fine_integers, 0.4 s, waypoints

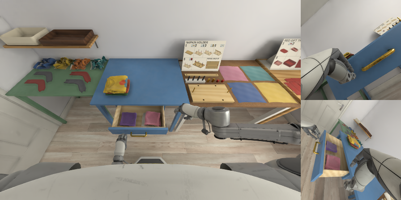R 427 -197 913, 24 9 -97, 54 81 20, 34, tips 13 16 134, 17 85 135, 7 47 80, -11 43 71. L 349 188 710, 77 -1 -64, -64 1 -77, 0, tips 17 -41 134, 17 -60 135, 7 -47 80, -11 -43 71. Base. Head 0 54. Camera 124 -3 1501, 59 0 -81, 0 -100 0
42716,-19730,91272,8740,27983,2255,3374,1296,1626,13384,1657,8506,13548,662,4734,8017,-1061,4330,7113,34920,18779,70987,-16907,17148,-7958,0,1695,-4099,13429,1737,-6015,13539,694,-4700,7988,-1067,-4333,7130,0,0,0,14,9432

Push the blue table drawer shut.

42540,-19997,91286,8843,27828,2376,3376,1328,1623,13386,1660,8526,13550,660,4730,8021,-1063,4329,7122,35098,18738,70633,-16967,17069,-7902,0,1667,-4084,13430,1710,-6022,13539,694,-4696,7950,-1068,-4354,7176,7,-8,-1,5,9432
